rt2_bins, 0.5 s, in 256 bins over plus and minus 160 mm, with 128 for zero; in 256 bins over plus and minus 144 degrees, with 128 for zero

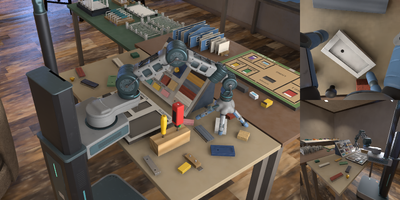R 544 -366 24, -2 2 -100, 85 53 0, 119, tips 0 -69 157, 124 0 138, 0 69 157, -124 0 138. Base. Camera -657 -1077 1137, 57 59 -58, 71 -70 -1

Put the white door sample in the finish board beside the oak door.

0 128 128 126 128 128 128 86 128 133 128 128 128 128 128 121 128 129 128 128 128 128 128
